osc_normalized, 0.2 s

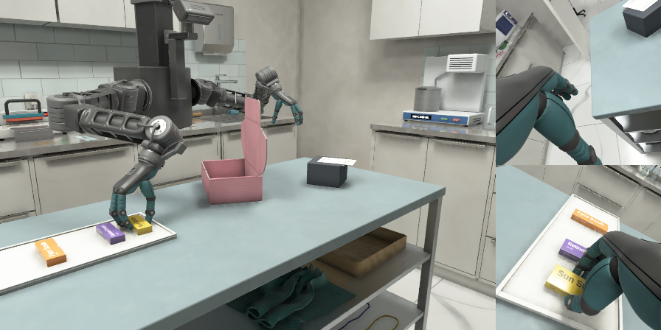R 492 -670 24, 16 -7 -99, -40 -92 0, 29, tips 16 23 124, 21 67 125, 4 67 125, -12 66 122. L 489 249 155, 0 0 -100, -100 0 0, 96, tips 15 12 123, 21 -106 124, 4 -106 125, -13 -107 122. Base. Camera 1095 -1265 356, -45 86 -24, 89 46 -1

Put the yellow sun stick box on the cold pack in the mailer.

[-0.001, 0.054, 0.114, -0.001, 0.002, 0.035, 0.71, -0.002, -0.006, 0.005, 0.000, 0.000, 0.000, 0.000, 0.000, 0.000, 0.000, 0.000, 0.000, 0.000, 0.000, 0.000, 0.000, 0.000, 0.000, -1.00, 0.000, 0.000, 0.000, 0.000, 0.000, 0.000, 0.000, 0.000, 0.000, 0.000, 0.000, 0.000, 0.000, 0.000, 0.000]
